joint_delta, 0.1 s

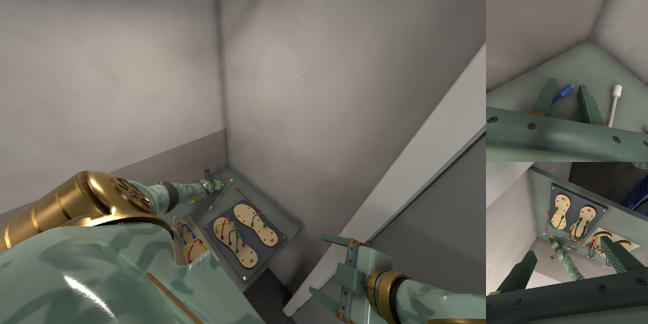R joints 75 32 -90 134 71 -68 7, 310 37 306, 18 63 -76, -83 -32 -46, 100. L joints 21 44 -40 35 -44 -14 -50, 453 662 11, 66 49 -56, 60 -80 0, 35. Torso joints 462. Base. Head 46 39. Camera 90 61 707, 54 56 -63, 72 -70 0

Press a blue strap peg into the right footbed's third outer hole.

R500499500499501500500500 L503497499493495504501501
